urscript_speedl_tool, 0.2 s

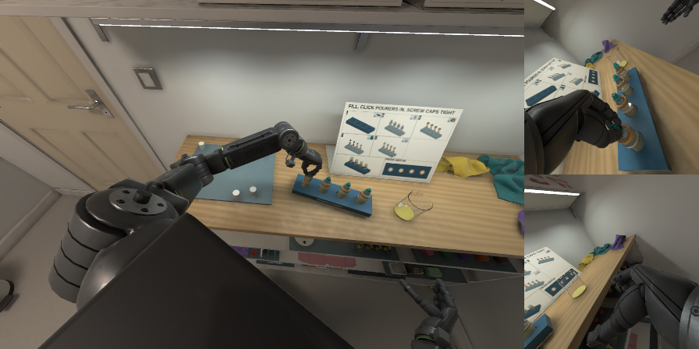R 431 555 58, 2 34 94, 100 1 -2, 81, tips 13 -10 103, 18 89 104, 4 90 105, -11 90 102, -24 88 86. L 181 516 408, 8 100 -3, -100 8 -3, 5, tips 13 -28 104, 20 -44 105, 5 -48 104, -8 -35 49, -19 -34 44. Base. Head 36 52. Camera 1475, 0 79 61, 100 0 0

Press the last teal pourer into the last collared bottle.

speedl(in_tool([0.000, 0.000, 0.000, 0.00, 0.00, 0.00]), a=5) # right
rq_move(0) # right
set_thumb([0.000, 0.000, 0.000]) # right
set_index([0.000, 0.000, 0.000]) # right
set_middle([0.000, 0.000, 0.000]) # right
set_ring([0.000, 0.000, 0.000]) # right
set_little([0.000, 0.000, 0.000]) # right
speedl(in_tool([0.000, 0.000, 0.000, 0.00, 0.00, 0.00]), a=5) # left
rq_move(255) # left
set_thumb([0.000, 0.000, 0.000]) # left
set_index([0.000, 0.000, 0.000]) # left
set_middle([0.000, 0.000, 0.000]) # left
set_ring([0.000, 0.000, 0.000]) # left
set_little([0.000, 0.000, 0.000]) # left
set_base([0.000, 0.000, 0.00])
set_head([0.00, 0.00])
